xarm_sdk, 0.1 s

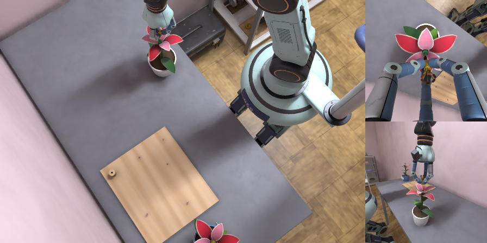R 226 -351 1068, 1 0 -100, 2 100 0, 7, tips 0 -10 145, 11 6 145, -10 6 145. Base. Camera 550 203 2160, -17 -23 -96, -79 61 0
arm.set_servo_cartesian([226.1, -350.5, 1067.8, -180.0, 0.6, 178.7])
arm.set_gripper_position(43)
arm.move_thumb(0.0, -10.2, 145.2)
arm.move_index(11.0, 6.5, 144.9)
arm.move_middle(-10.2, 6.0, 145.1)
base.move(0.0, 0.0, 0.0)

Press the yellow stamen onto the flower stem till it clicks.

arm.set_servo_cartesian([226.9, -351.2, 1062.8, -179.9, 0.5, 178.7])
arm.set_gripper_position(0)
arm.move_thumb(0.0, -4.7, 142.4)
arm.move_index(3.3, 2.3, 141.0)
arm.move_middle(-2.5, 2.0, 141.2)
